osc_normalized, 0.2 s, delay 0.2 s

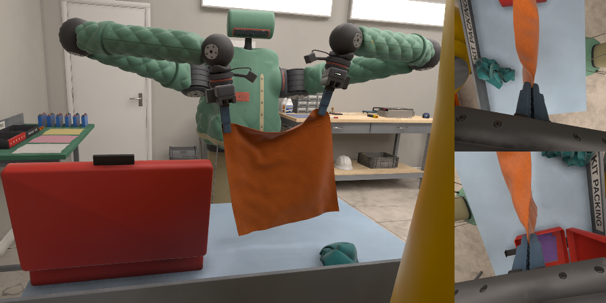R 707 -236 354, 0 16 -99, 100 0 -1, 2. L 717 45 406, -2 -23 -97, -95 32 -6, 2. Base. Camera 1623 -450 504, -95 23 -22, 22 97 4

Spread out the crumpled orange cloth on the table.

[0.038, 0.001, 0.018, -0.075, -0.006, -0.005, 1.00, 0.026, 0.027, -0.086, -0.060, 0.033, 0.148, 1.00, 0.000, 0.000, 0.000]
